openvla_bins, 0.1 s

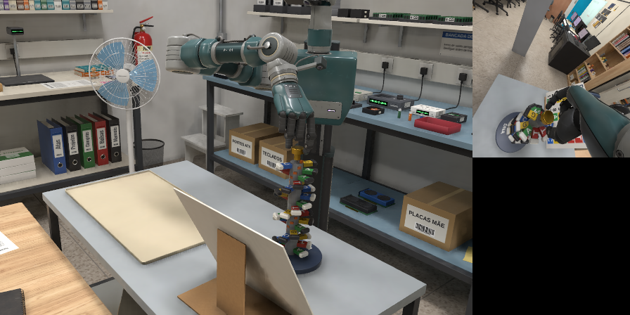R 137 -26 1053, -2 94 33, 30 32 -90, 16, tips 4 25 124, 25 69 125, 7 45 66, -10 42 59, -22 41 53. Base. Camera 1457, 2 -94 -33

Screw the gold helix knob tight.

128 128 128 128 128 128 9 129 130 128 127 126 128 128 128 128 128 128 128 128 128 128 128 128 128
